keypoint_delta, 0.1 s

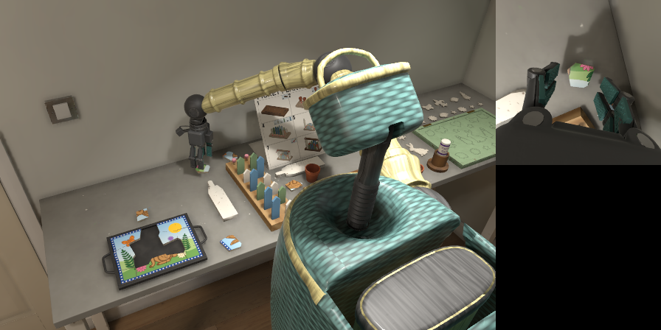R -183 999 1269, 0 100 0, 31 0 95, 73. Base. Camera 1057, 0 63 78, 100 1 0

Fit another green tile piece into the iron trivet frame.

R501507501502500507497501492 B500500500
